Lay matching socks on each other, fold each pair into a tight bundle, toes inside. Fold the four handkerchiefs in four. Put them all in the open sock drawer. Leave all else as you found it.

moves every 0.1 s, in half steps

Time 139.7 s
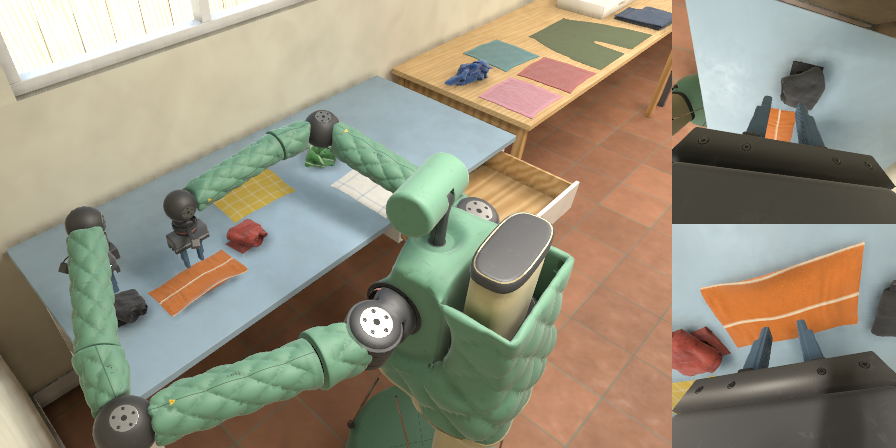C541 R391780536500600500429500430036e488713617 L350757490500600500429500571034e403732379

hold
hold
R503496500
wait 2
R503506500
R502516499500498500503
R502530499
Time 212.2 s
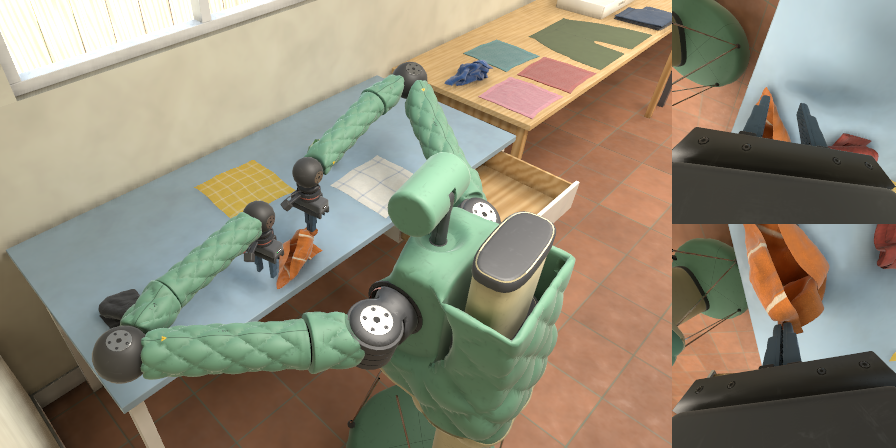C541 R477775567501600500418501558002e557695660 L446784529501600500412501547039e389728417

L523498497500464500500
L522500495500464500500
L522500498500464500500
L517500499500470500500
L516498500499478498500
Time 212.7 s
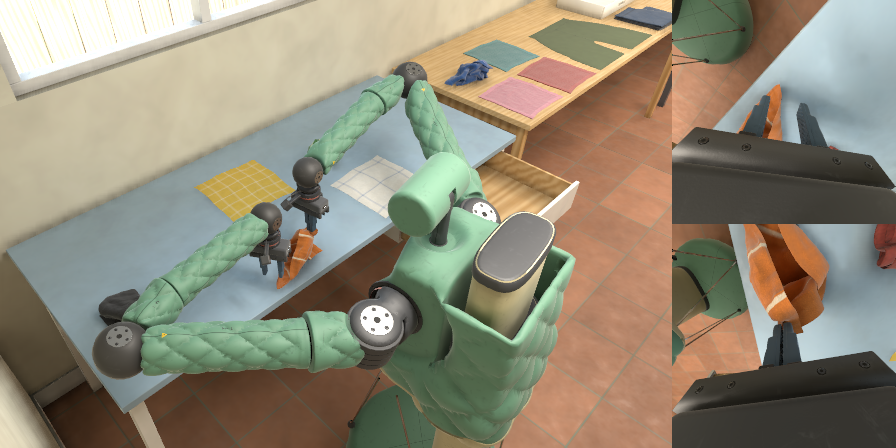C541 R477775567501600500418501558002e557695660 L450785528501600500402500519039e389727419

L510498500
L506498501500498500500
hold
hold
L506502501504504499503
L509508505509508498508
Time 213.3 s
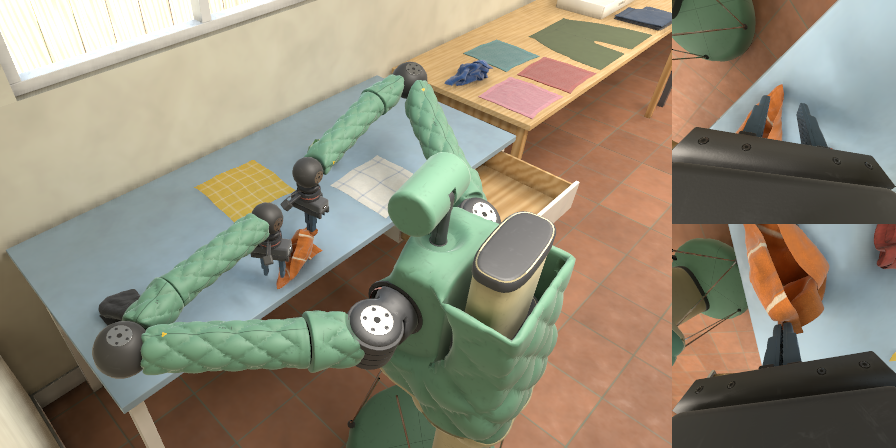C541 R477775567501600500418501558002e557695660 L451785529501600501402501518042e389727418

L512514508513514497500
L513520510517518496503
L513524510520520496500
L513528510517518496500e501534479
L510532510510510497500e498528491
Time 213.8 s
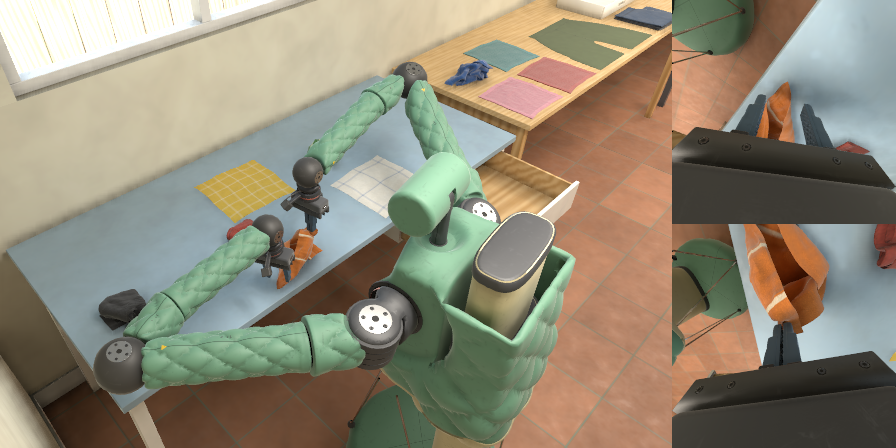C541 R477775567501600500418501558002e557695660 L454790531505599514405501531050e389734413

L508536507e498522507
L507532505
L505524503
L503510500
hold
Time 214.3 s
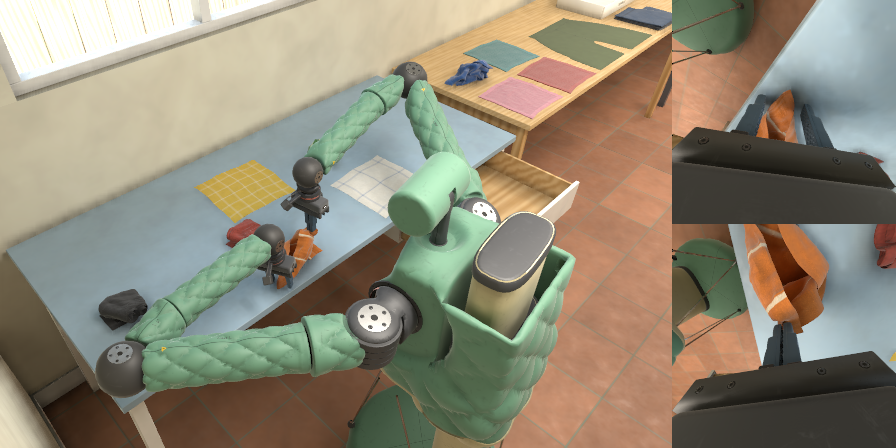C541 R477775567501600500418501558002e557695660 L455799532507598516406501534050e389738414

hold
L503498500
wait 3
L503498500
hold
L503500500
L503500500500500500492
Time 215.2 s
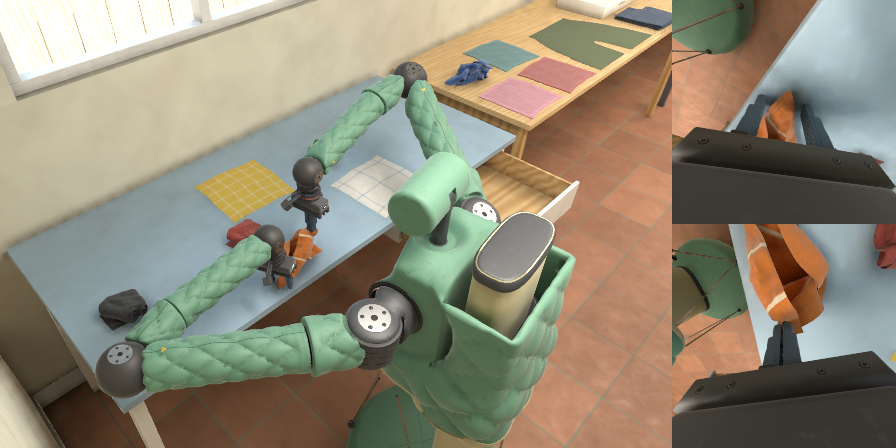C541 R477775567501600500418501558002e557695660 L455799532507598516406501533050e389738414

hold
hold
hold
L501498502501500502492
hold
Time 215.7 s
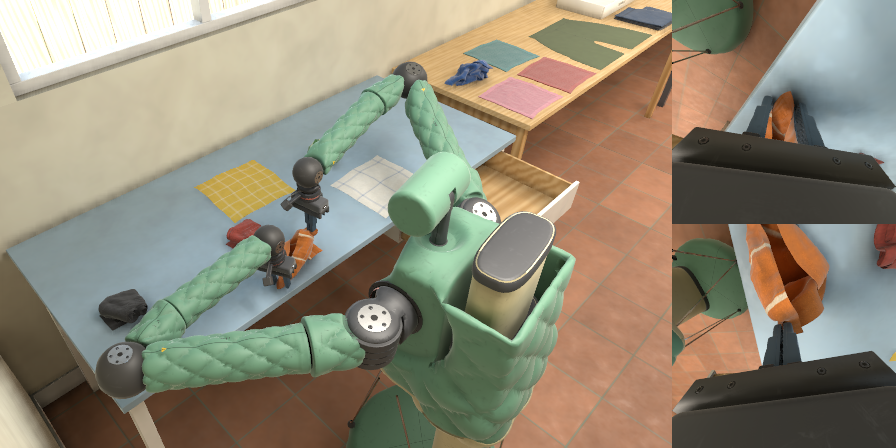C541 R477775567501600500418501558002e557695660 L455799532507598517406501533034e389738414

L503498500
L503498500
L503500500500500500490
L503500500500500500490
L503502500
hold
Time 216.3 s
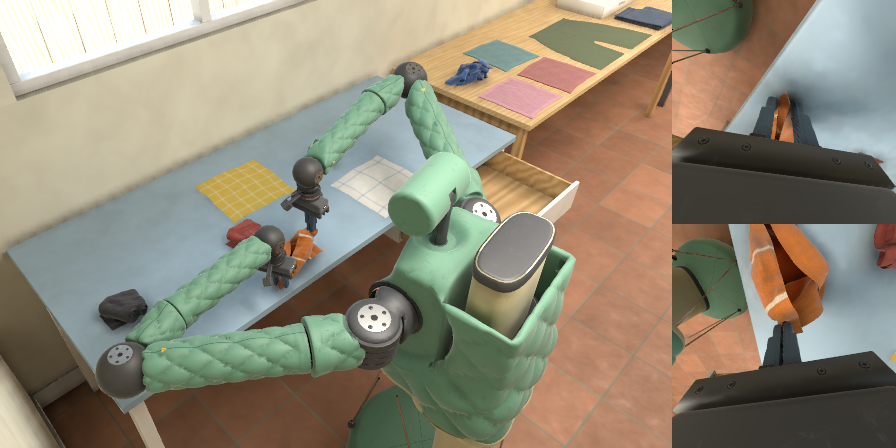C541 R477775567501600500418501558002e557695660 L455799532506598517406500533024e389738414

L503500500500500500494
hold
hold
hold
L506500501499500498493
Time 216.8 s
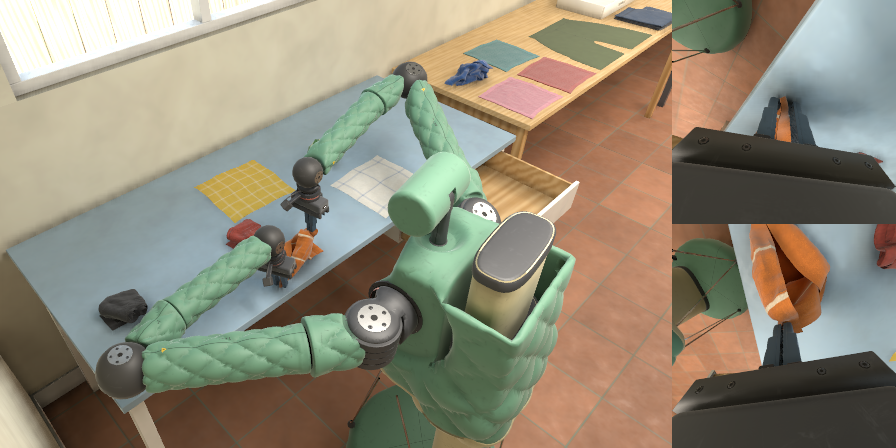C541 R477775567501600500418501558002e557695660 L455799532506598517406500533018e389738414

hold
hold
hold
L503498500500500500494
L503500500500500500494
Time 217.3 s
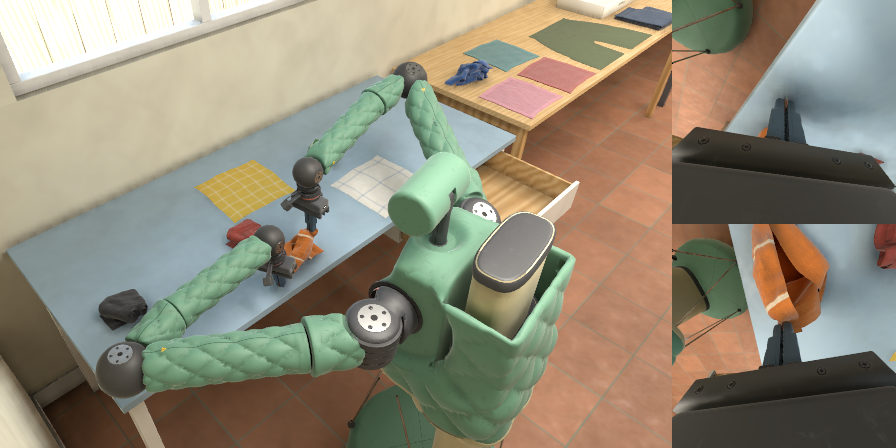C541 R477775567501600500418501558002e557695660 L455799532506598517406500533002e389738414

hold
hold
hold
hold
hold
hold
L503498500
hold
L503500500
hold
hold
hold
hold
hold
hold
L503498500
hold
L503500500
hold
hold
hold
hold
hold
hold
L503498500
hold
L503500500
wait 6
L503498500
hold
L503500500
hold
hold
hold
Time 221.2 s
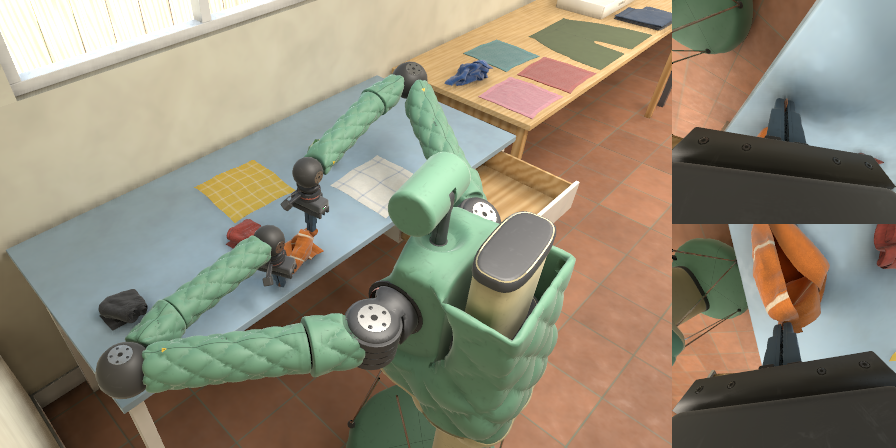C541 R477775567501600500418501558002e557695660 L455799532507598517406501533002e389739414

hold
hold
hold
L503498500
hold
L503500500
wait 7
R504496502500502500500 L503486500498502501500
R505494503 L500470500498506501500
R507490505501504502500 L496450498497508503500
R507486505 L492438496498510504500
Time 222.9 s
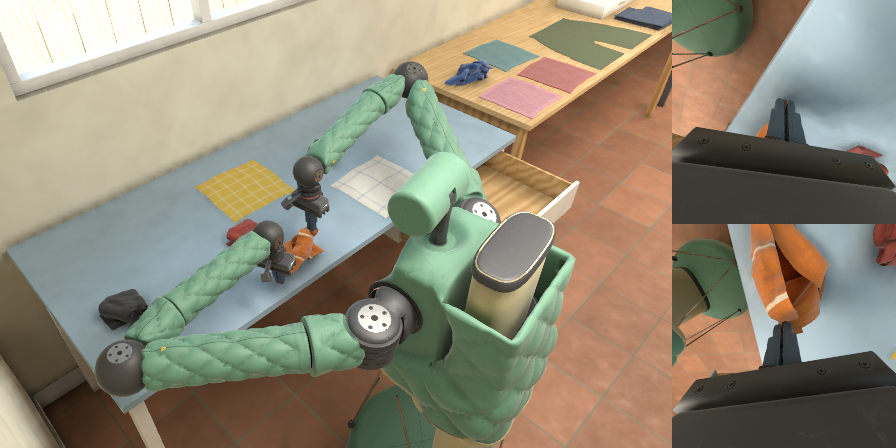C541 R477774568501600500419501559002e558694660 L454794532506599515407500537002e389736414

R504480502498504501500 L489432493498510504500
R503478500e507494499 L488432492497510503500
R503476500500504500500 L488434492495510504500e506466498
R502472499 L488434492494512505500
R500464497500504500500 L487434490493512503500
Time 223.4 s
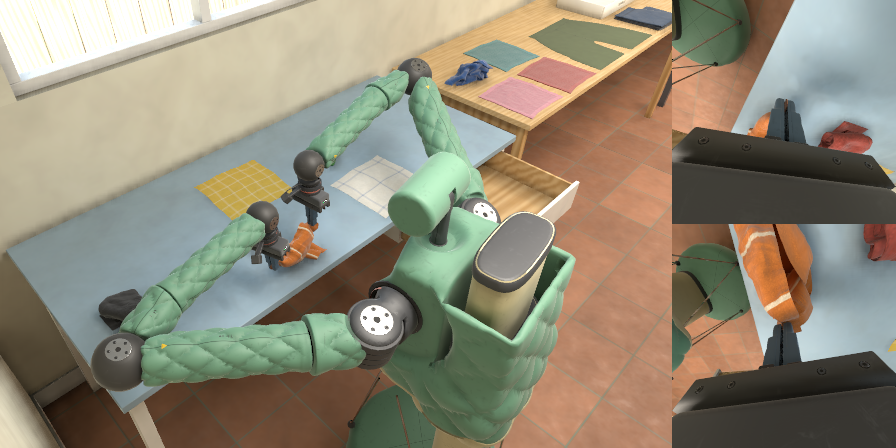C541 R478768568501600500421500561002e561691659 L451777530504599512411498545002e391727412

R501460494500504500500 L486436488493510503500
R498454491500504500500 L484436487491510505500
R497450490 L483436485491512505500
R497448490500504500500 L482436484493512503500e507474497
R496448488 L481436482493510503500e508474494
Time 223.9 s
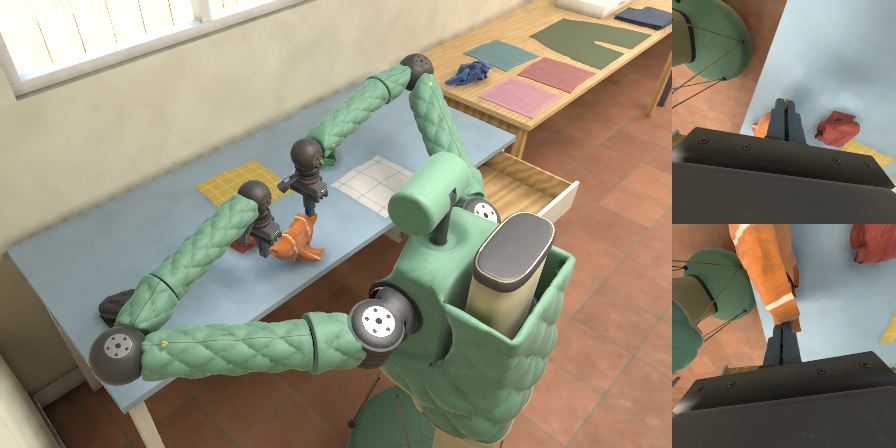C541 R476757566501600500423501564002e561686657 L446761526502600504416499554002e392720410

R494450487500504500500 L479438481493510503500e507480492
R492450486 L477440480493510503500e507482492
R491452482500504500500 L475442479497508503500
R485452478e481476479 L474442477498508501500
R481452474500504500500e476474476 L471446474498506501500
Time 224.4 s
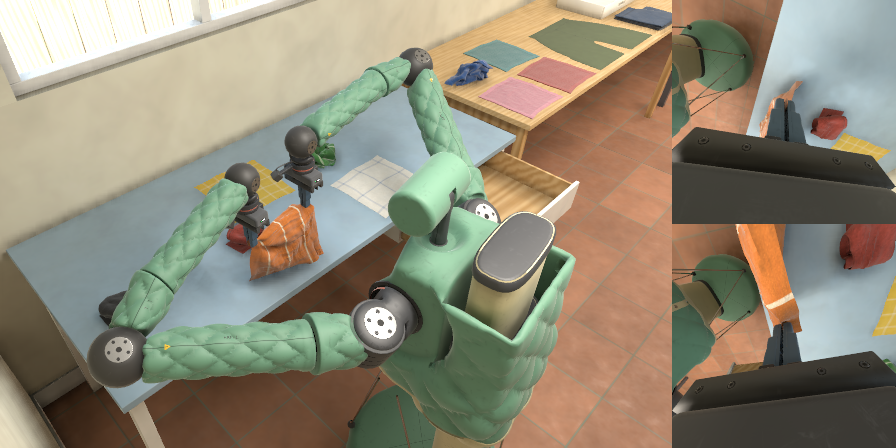C541 R474746562501600500425501566002e559679652 L440748521500600500420500560002e395715405

R479452471e473476476 L470446473498506501500
R478454469 L469448471500506500500
R476456468500502500500 L466450471500508500500
R474460464500504500500 L464456468500508500500
R470462463 L462458466498506501500
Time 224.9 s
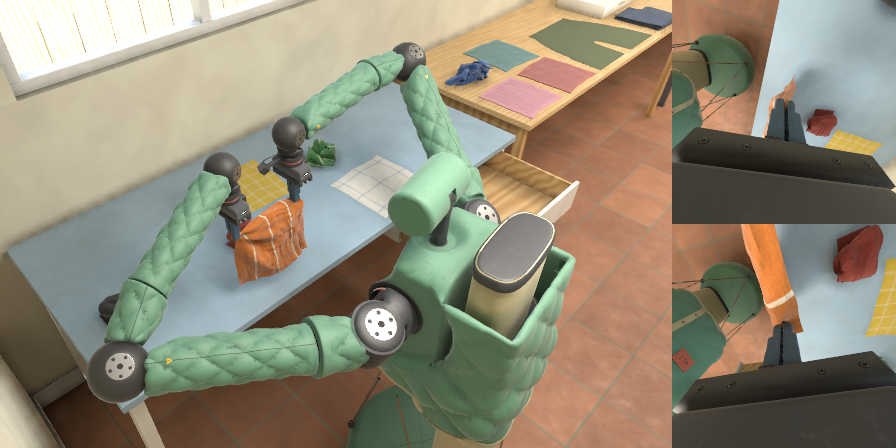C541 R466734553501600500427501568002e552672645 L429734513500600500425500566002e398715397

R469468461500504500500 L460466463498506501500
R467474460e456482464 L457472463500506503500e512510464
R465480459 L455478460e514512463
R460480457500502503500 L453478458500504500500e514516463
R456482458 L452482459e512518467
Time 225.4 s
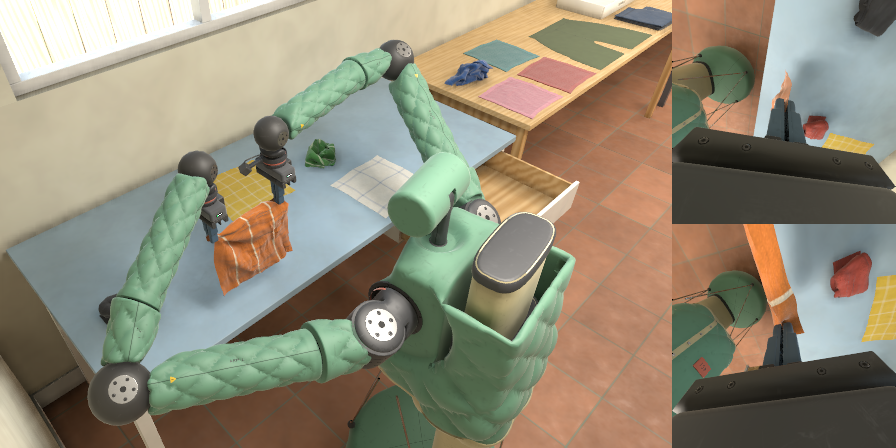C541 R456727542501600500428501569002e541666635 L417727503500600500428500569002e402717387

R456484461500502500500 L452484459498504501500
R456488461500502500500 L452486459
R456490461 L455490460500502503500
R464494468 L462492466
R474496477500502500500 L473494476500502500500
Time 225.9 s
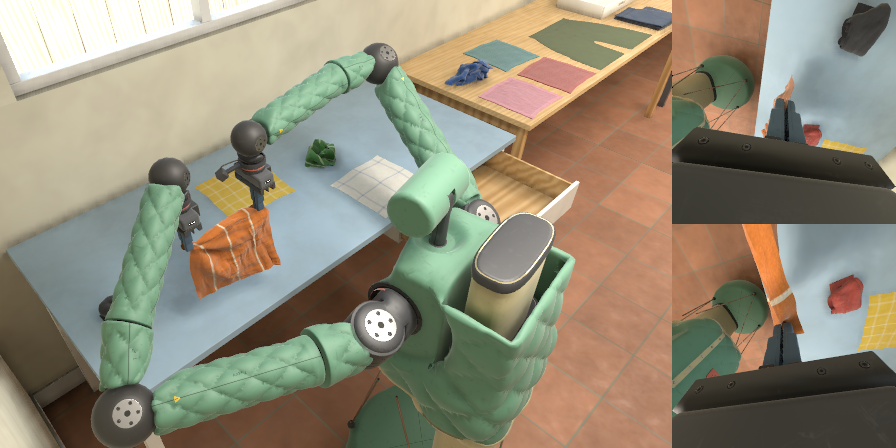C541 R444725532501600500429501570002e529665626 L405725493500600500429500571002e405722379

R490498490 L486494488
hold
hold
hold
R503498500
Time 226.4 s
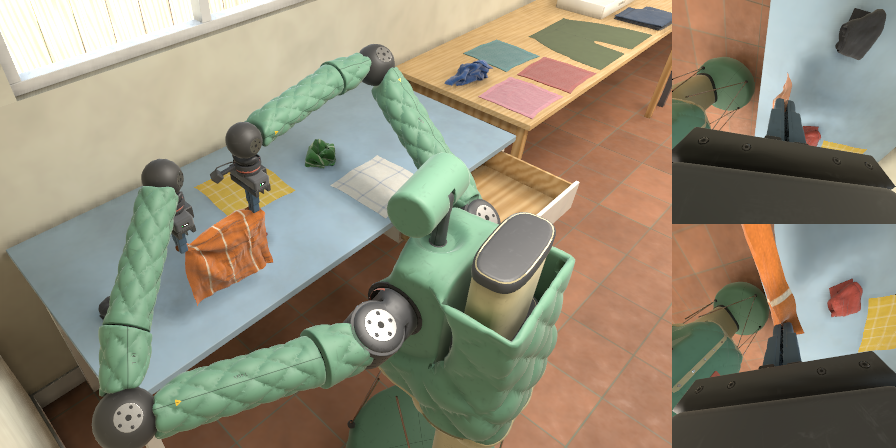C541 R442725531501600500429501571002e527665624 L403725492500600500430500571002e405723378

R503498500
hold
hold
hold
hold
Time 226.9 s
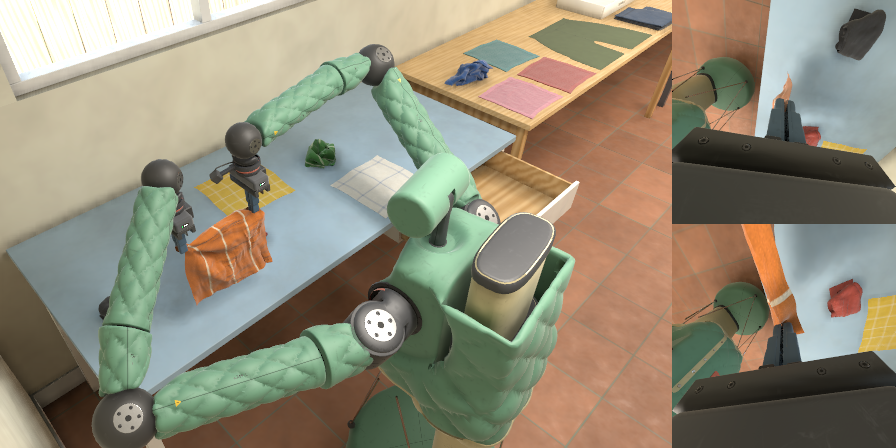C541 R442725531501600500429501571002e527665624 L403725491500600500430500571002e406723378

hold
hold
hold
hold
hold
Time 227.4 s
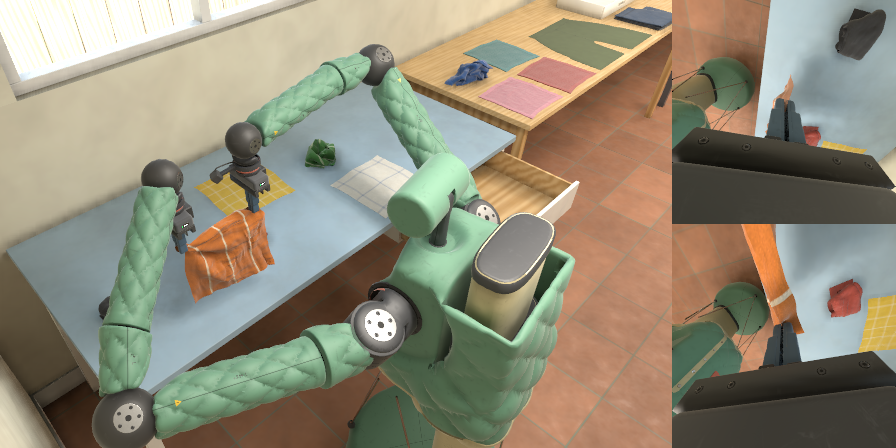C541 R442725531501600500429501571002e527665624 L403725491500600500430500571002e406723378

hold
hold
hold
hold
hold
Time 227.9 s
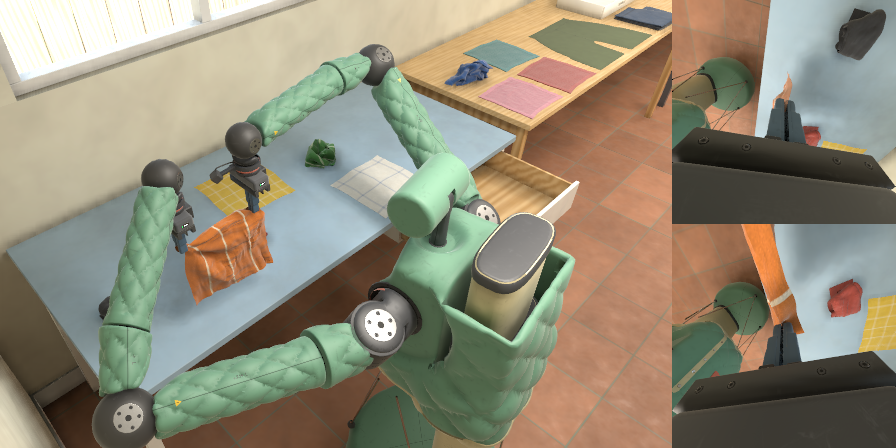C541 R442725531501600500429501571002e527665624 L403725491500600500430500571002e406723378

hold
hold
hold
hold
R499502496 L498502494
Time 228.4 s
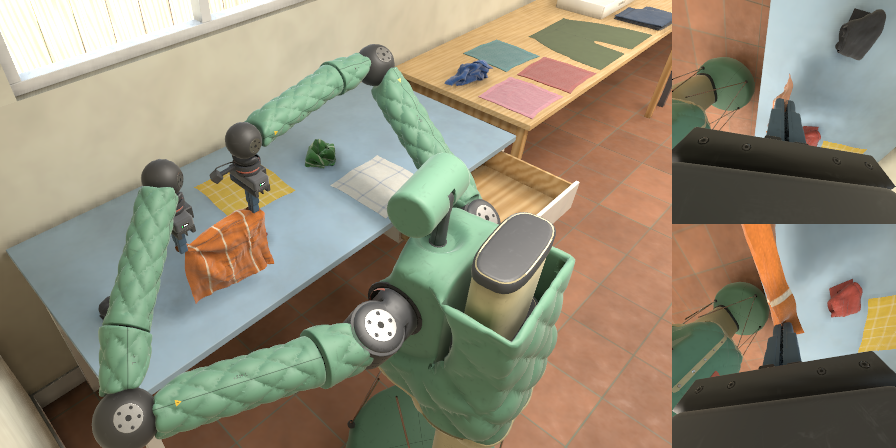C541 R442725531501600500429501571002e527665624 L403725491500600500430500571002e406723378

R491508489 L491506489
R479516484e467508478 L483516485
R471524483 L477524488
R468532489 L473530496
R472536500 L474532503
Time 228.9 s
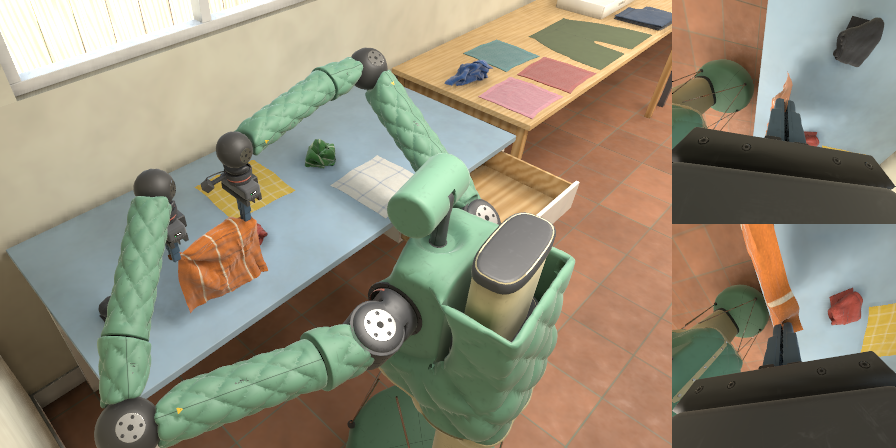C541 R436730527501600500429501571002e521666620 L397730489501600500430500571002e407726375

R476536512 L477534513498500501500e495510504
R478536518497500500500 L479534519497500500500e492506512
R479534522 L480534523e488508517
R479534525497500497500 L478534523499500498500e488508517
R479532525 L478532523497500497500
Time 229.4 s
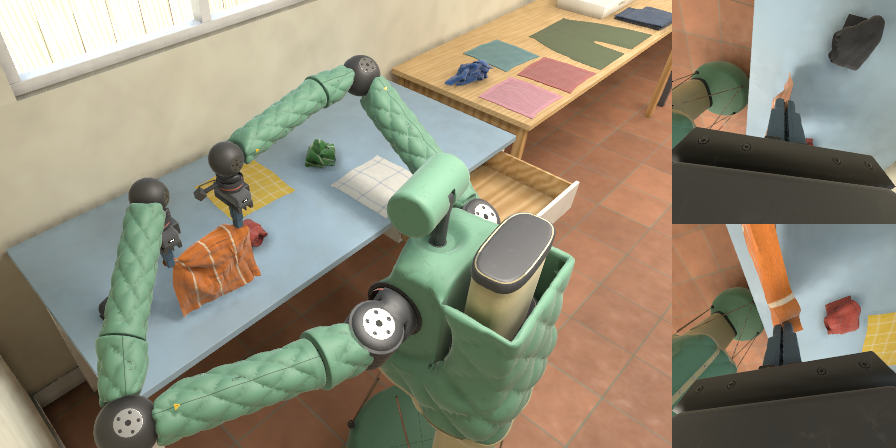C541 R429740531502600498429503571002e516672622 L391740493501600498430502571002e405728377

R479534525497500497500 L479532525
R479532528 L479532528497500500500
R479532528497500500500 L479530528497500500500
R477532526497502500500 L477530526497500497500
R479532525497502497500 L479532525497500497500
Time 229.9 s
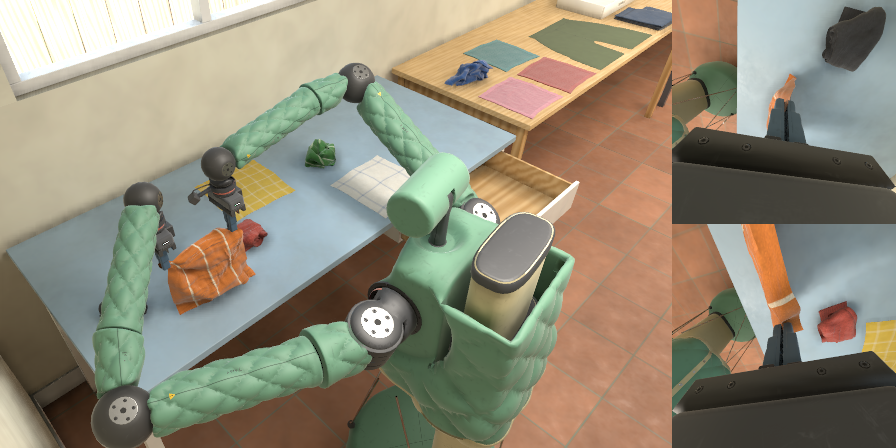C541 R423749538504600496430506571002e513680626 L384749500504600496430506571002e401729383

R477532526497500497500 L477530526
R477532526e478532502 L477530526497500500500
R477530526497500500500e478532502 L477530526496500498500
R477530526497500497500e477536503 L477530526
R476530527497500497500e477538503 L477530526499500498500
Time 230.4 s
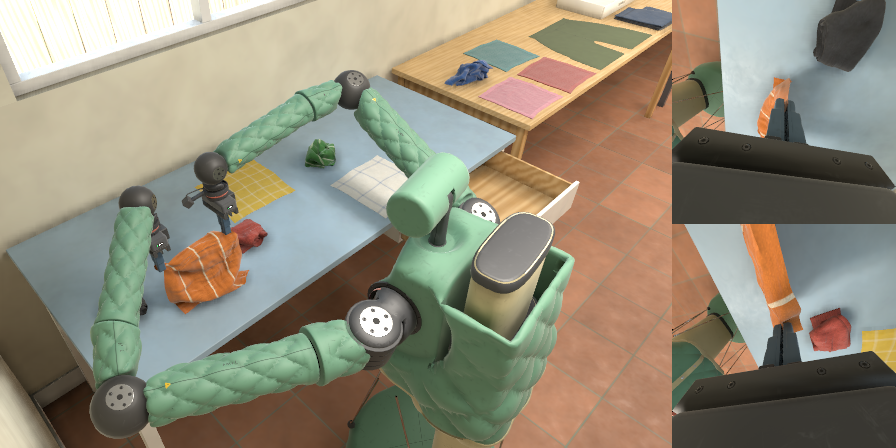C541 R416758545507600494430509571002e510687628 L378758507506600493430509571002e398731390

R477532526497500497500 L476530527497500497500
R477530526 L476528527
R477528526496500498500 L476528527499500498500e485506535
R477528526 L477528526499500498500e485504538
R476530527497500497500 L477528526496500498500
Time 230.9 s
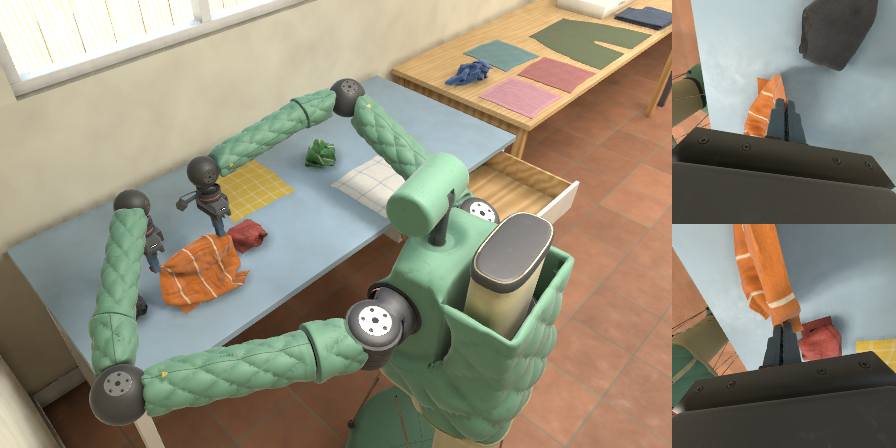C541 R409767552509599491430513570002e507694629 L371766514509599491430512571002e395732397

R476530527497500497500 L476530527496500498500
R476532527 L476530527497500497500
R474528529496500498500 L474530529497500497500
R476528527 L476526527
R476528527497500497500 L476526527496500498500
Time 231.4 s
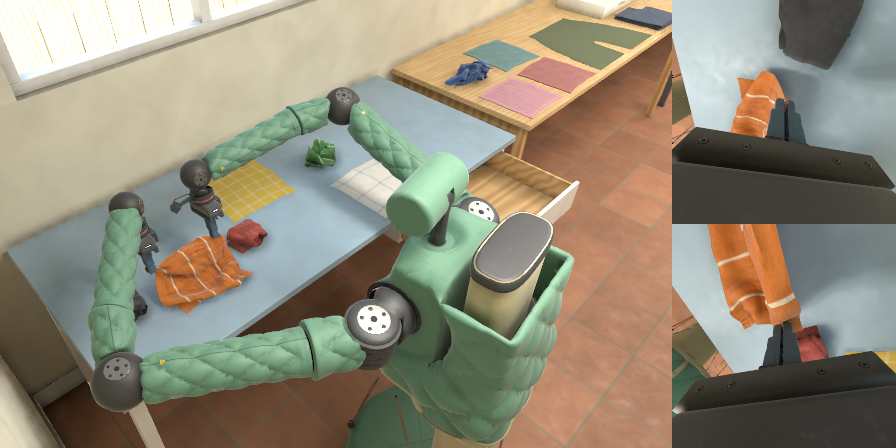C541 R402775559512599488430517570002e504702630 L364775521511599488431516570002e391734406

R476528527497500497500 L474528526
R474528529497502497500 L474528529497500497500e486506550
R475528530497502497500e476536489 L474526529497500497500
R475526530497500497500 L473522530
R474524529496500498500 L474524529497500500500
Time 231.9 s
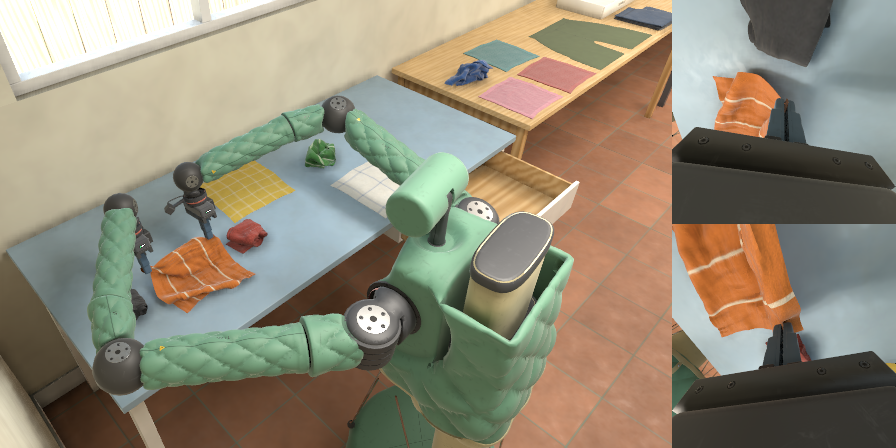C541 R395783566515598486431521570002e500709630 L357782528514598486431520570002e389735416

R473524527496500498500 L474524529496500498500
R473524530 L473524530497500497500
R474526529497500497500 L473526530497500497500
R476528527497500497500 L476526527496500498500
R479530525497500497500 L479530525496500498500
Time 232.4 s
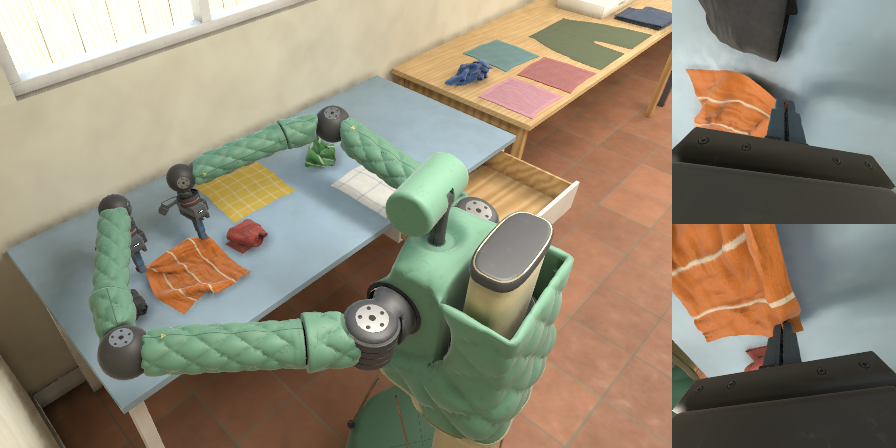C541 R388790573517597483432524569002e496717628 L350789535517597483432524569002e387738427

R485534520497500497500 L484532518
R495528509 L492530509499500498500
R501522502 L501520502
R504510499 L506510498
hold
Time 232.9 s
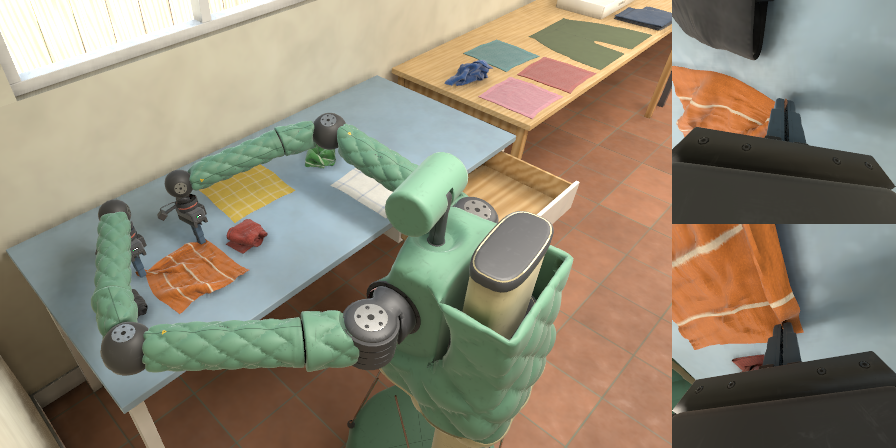C541 R385798576519596482432526568002e494722628 L347797538518597481432526569002e386741430

hold
hold
R503496500500500500524 L501496502500500500524
hold
R503496500 L503496500
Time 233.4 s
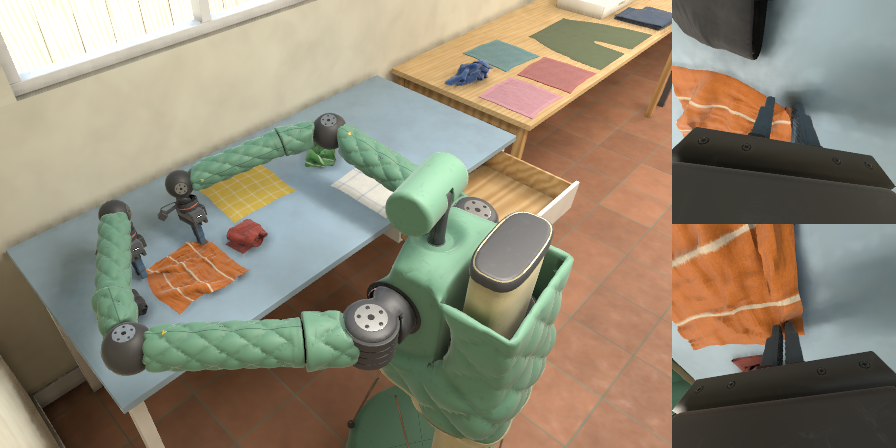C541 R386798576519597482432526568016e494722628 L347797538518597481432526569026e386741431

hold
hold
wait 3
R503490500 L503490500
R503480500501500502500 L503478500501500502500e498494514
R503464497503500503504 L506462498504500505503e499488506
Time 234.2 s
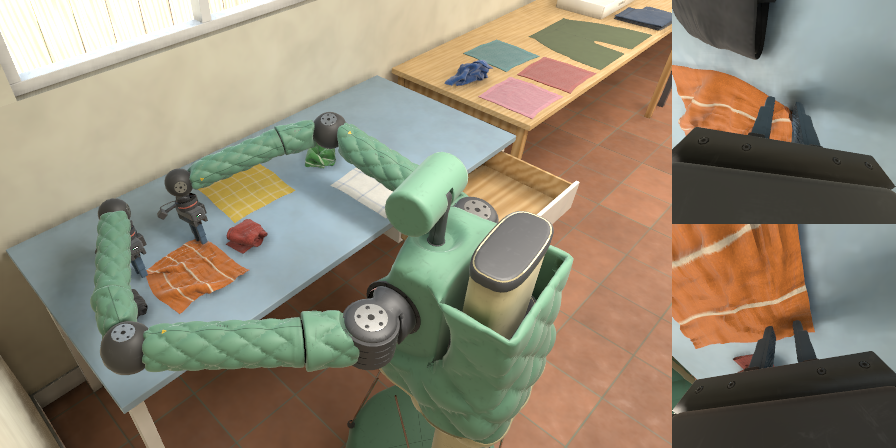C541 R385796576519597483432526569026e494721628 L347795538518597482432525569026e386740430

R508448494504500505500 L509448495505500506500e500488500
R513442487506500508505 L514442492505500506505e502490490
R516442482508500509500 L520442486508500507500e503488482
R521450475508500509500 L528450480509500508500e506490467
R527458470509500508500 L533458474509500508500
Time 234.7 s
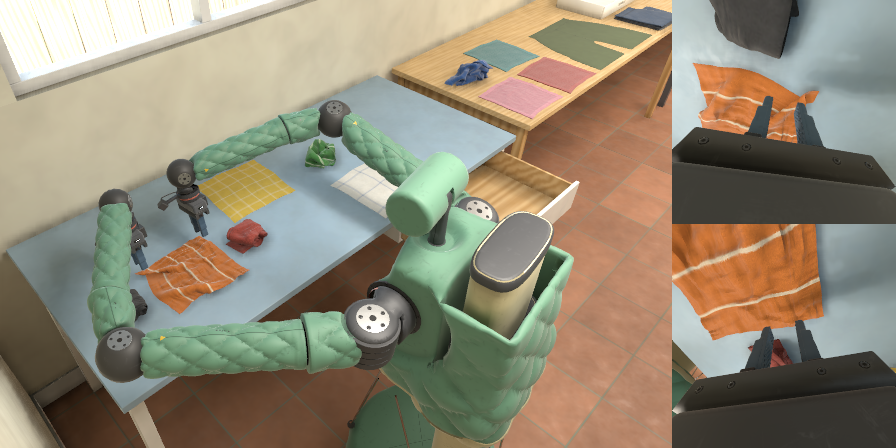C541 R389783572512599488431517570032e498711628 L351782534511599489430516570031e387736422

R532464464509500508503 L537464470508500509504
R535472461508500509500e507470492 L540472467508500509500
R540478460506500508500 L544476465509500508500
R540484460506500508500 L546486465508500507500
R539492459508500507504 L545492464507500505504e514504453
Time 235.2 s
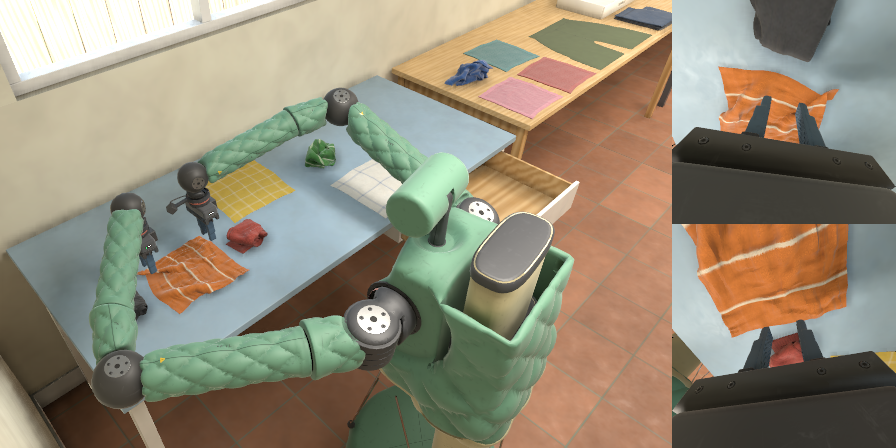C541 R397778562505600495430507571035e502701628 L360777526504600495430507571035e391735407

R539496459508500507500 L545496464507500505500
R538498461505500506500 L540496467505500506500
R530498471504500505500 L533498474504500505500
R519498482 L522496485503500503500
hold
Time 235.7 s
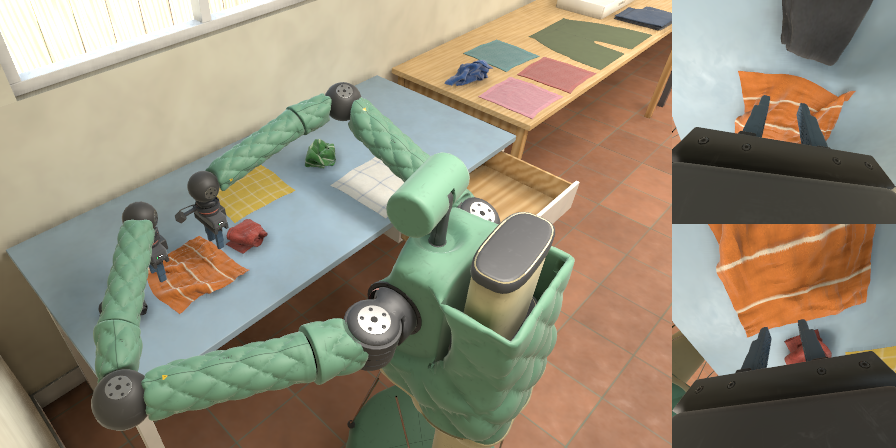C541 R404778554501600500430501571039e504696627 L369777519500600500430500571039e395736396

R504498499500500500500 L504498499
hold
hold
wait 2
R503496500 L503494500
hold
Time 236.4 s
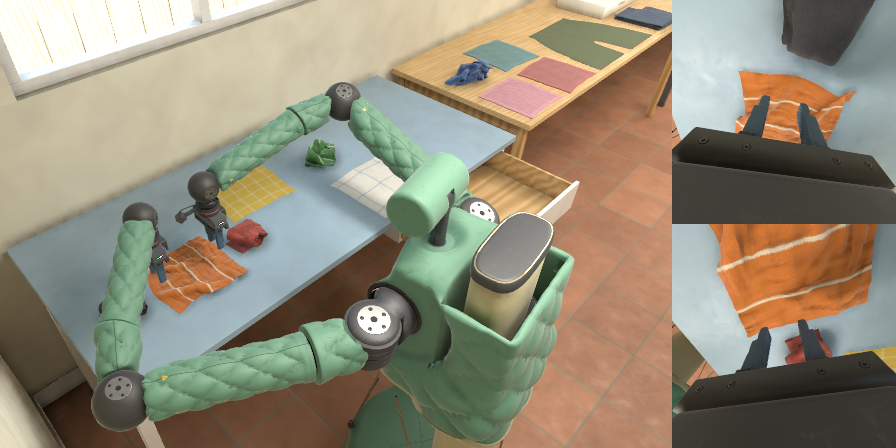C541 R405778553501600500430501571039e504695627 L369777519500600500430500571039e395736396

hold
hold
R501504502 L499504506
R497514505500498500500 L496514511500502500500
R492526509 L494526518
R490532513500498500500 L490530523500502500500
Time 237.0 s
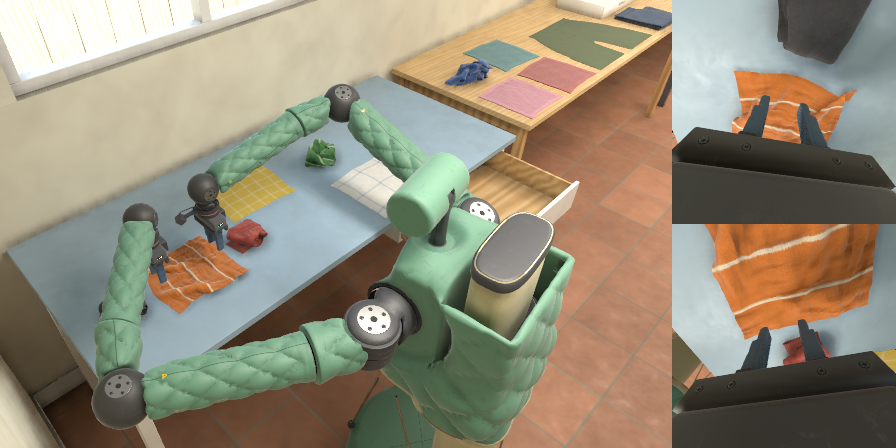C541 R404780554501600500429501570039e503698627 L368779520500600500430500572039e394737398

R488536514501498502500 L489536527
R488534514500496503500 L490536526500502500497e488510530
R490536513 L490536523501504502497
R490536513500496500497 L489534522
R492540509500496500500e478534492 L492538519500504500500
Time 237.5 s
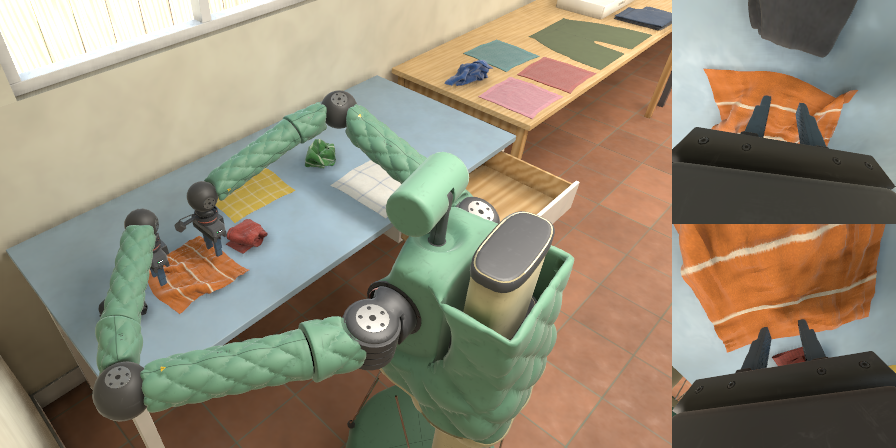C541 R400791558501600500427500568039e501704628 L365790527500600500432500573036e392739403

R495542507500496500500 L494540515
R499534506 L498534510
R503522503 L500522503
R503510500 L504512499
L504502499
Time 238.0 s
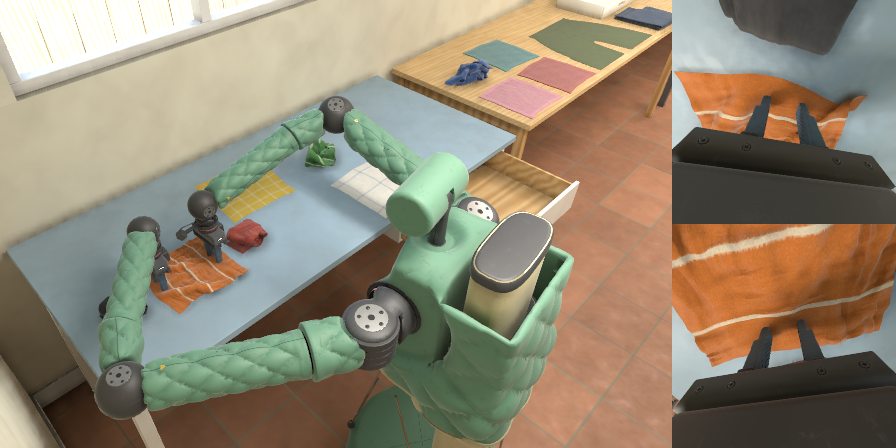C541 R399799559501600500426501567036e499708628 L364799529500600500433501574036e391743405

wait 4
R501498502
hold
hold
hold
R503498500 L503498500
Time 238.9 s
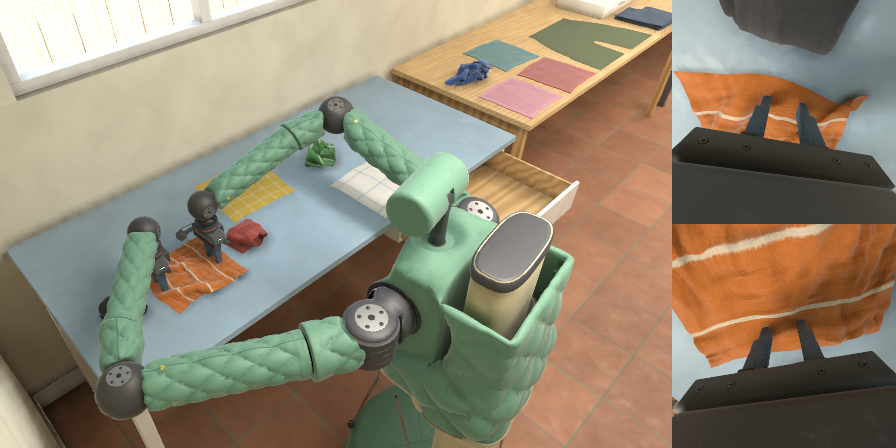C541 R399799559501600500426501567036e499708628 L364799529500600500433500574036e391743405

R503502500 L503500500
R503504500 L503502500
R503504500 L503504500
L501504502
L500504500
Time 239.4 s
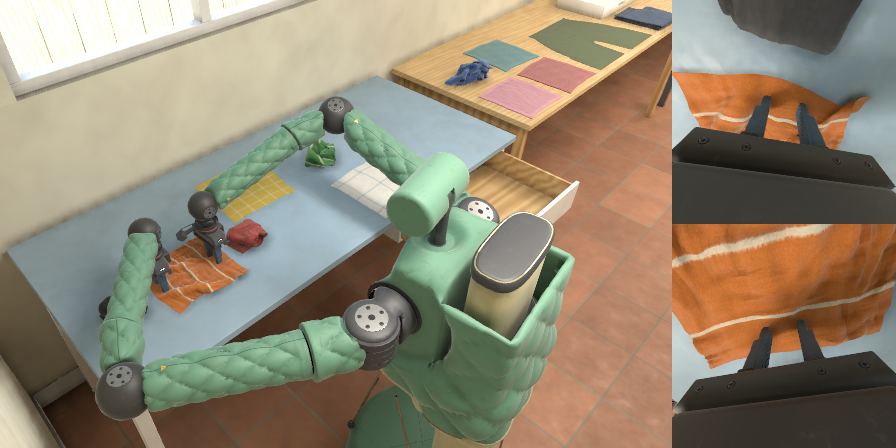C541 R399800559500600500426500567036e499708628 L364800529500600500433500574036e391743405

hold
hold
R503506500500500500494 L503504500500500500493
hold
R503504500
hold
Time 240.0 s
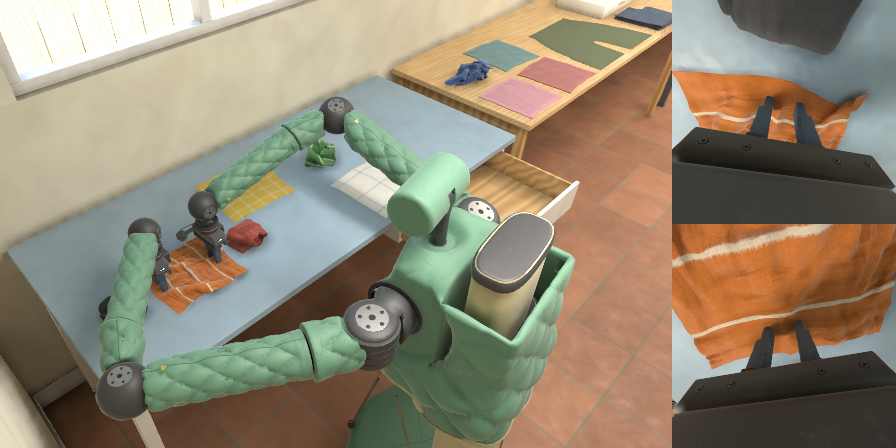C541 R399800559500600500426500567030e499708628 L364800529500600500433500574030e391743406

R503504500500500500495 L502502499500500500495
hold
R503502500
hold
R503502500500500500494 L503502500500500500495
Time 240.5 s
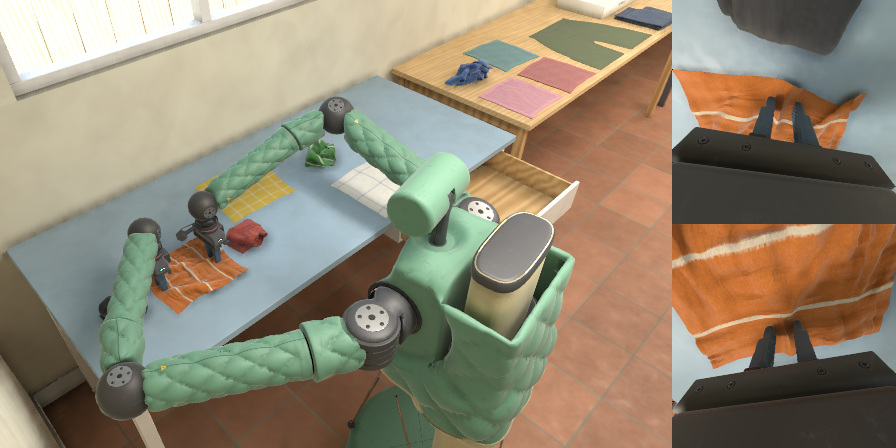C541 R399800559500600500426500567020e499708628 L364800529500600500433500574020e391743405

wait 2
R503504500
R503504500500500500495 L503502500500500500495
hold
R503502500
hold
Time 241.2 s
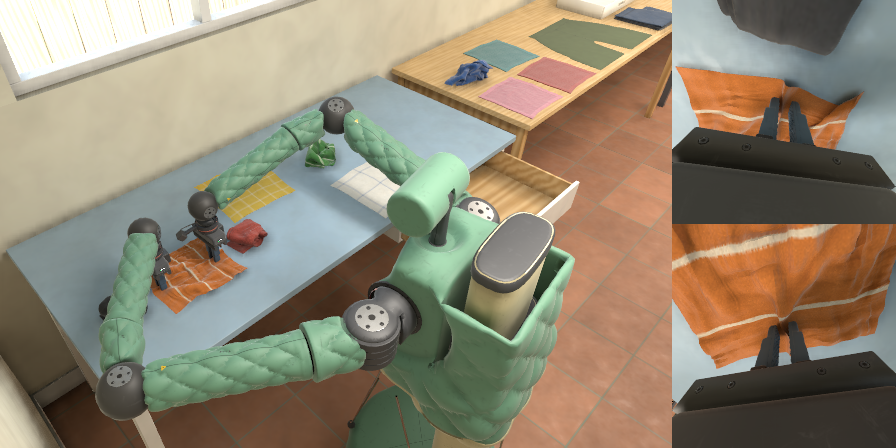C541 R399800559500600500426500567015e499708628 L364800529500600500433500574015e391743405

R503504500500500500493 L503502500500500500492
R503504500500500500493 L503502500500500500492
R504504499499500498495 L502502499500500500495
hold
R503502500500500500500
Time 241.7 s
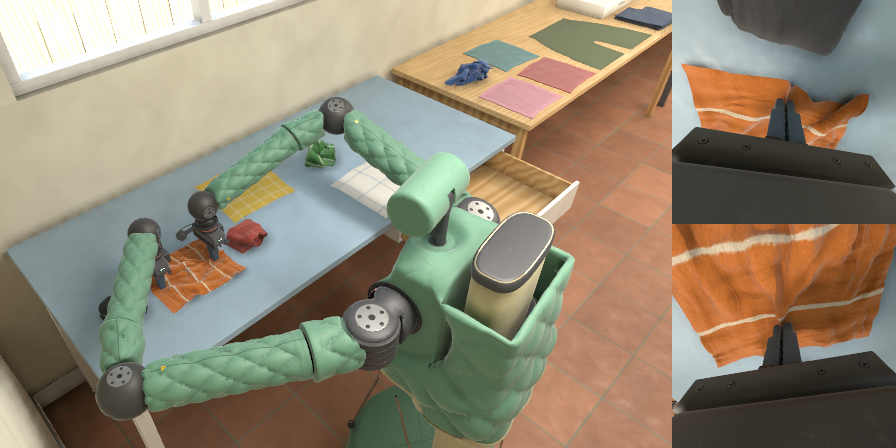C541 R399800559501600500426501567002e499709628 L364800529500600500433500574002e391743405

L503504500
R503504500
L503502500
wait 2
R504492502 L503490500
R506480501500502500500 L502478499
R506460501500504500500 L502458499500498500500
